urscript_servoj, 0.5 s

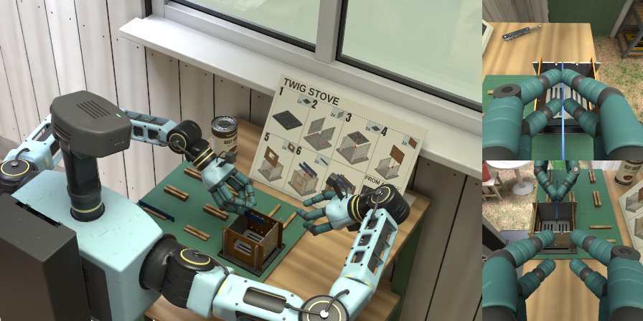R joints 64 84 -51 94 -38 90 -164, 424 -311 202, 0 82 -58, 100 0 0, 15, tips 19 -15 131, 19 16 131, -19 16 131, -19 -16 131. L joints 85 25 -84 105 -80 41 -106, 412 -149 147, -1 -82 -58, -100 1 1, 0, tips 19 4 131, 19 -8 131, -19 -7 131, -19 8 131. Torso joints 581. Base. Camera -690 -845 1415, 64 41 -65, 56 -83 2
servoj([1.1127, 1.4637, -0.8874, 1.6368, -0.6660, 1.5788, -2.8680]) # right
rq_move(222) # right
set_thumb([0.019, -0.015, 0.131]) # right
set_index([0.019, 0.016, 0.131]) # right
set_middle([-0.019, 0.016, 0.131]) # right
set_ring([-0.019, -0.016, 0.131]) # right
servoj([1.4870, 0.4341, -1.4650, 1.8336, -1.3934, 0.7238, -1.8524]) # left
rq_move(255) # left
set_thumb([0.019, 0.004, 0.131]) # left
set_index([0.019, -0.008, 0.131]) # left
set_middle([-0.019, -0.007, 0.131]) # left
set_ring([-0.019, 0.008, 0.131]) # left
set_torso([0.581])
set_base([0.000, 0.000, 0.0000])

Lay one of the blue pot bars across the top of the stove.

servoj([1.1120, 1.4652, -0.8882, 1.6384, -0.6648, 1.5761, -2.8706]) # right
set_thumb([0.019, -0.016, 0.132]) # right
set_index([0.019, 0.015, 0.131]) # right
servoj([1.4868, 0.3205, -1.4755, 1.7208, -1.4174, 0.7103, -1.8463]) # left
set_thumb([0.019, 0.003, 0.130]) # left
set_index([0.019, -0.003, 0.129]) # left
set_middle([-0.019, -0.003, 0.129]) # left
set_ring([-0.019, 0.004, 0.129]) # left
set_base([0.000, 0.000, -0.0003])
